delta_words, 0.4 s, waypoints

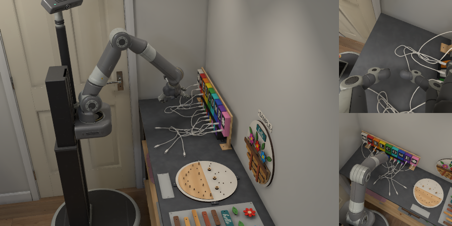R -8 1146 2130, -13 86 50, 90 -11 42, 21, tips 0 -24 158, 30 125 157, 0 21 160, -30 125 157. Base. Camera 2144, 0 50 86, 100 1 0

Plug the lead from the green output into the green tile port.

R left 10 down 19 near 53 tipaway 2 ccw 29 tipleft 2 open 1t500500500i500500500m500501500r500500499 B500500499
